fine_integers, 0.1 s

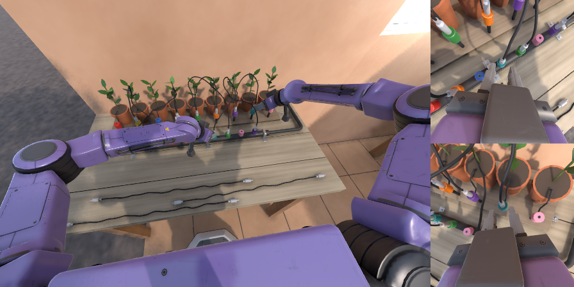R 676 -322 134, 56 30 -77, 47 -88 0, 30. L 566 -54 103, 48 -43 -76, -67 -74 0, 30. Base. Camera 122 -11 658, 57 -9 -82, -15 -99 0
67575,-32236,13434,-27252,-6725,-9818,3012,56603,-5360,10276,25572,-9812,9331,3011,0,0,0

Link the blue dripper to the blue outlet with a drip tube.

64876,-33367,16439,-27492,-7224,-9463,3012,55428,-3627,11808,25822,-10277,8950,3010,-1,0,-3
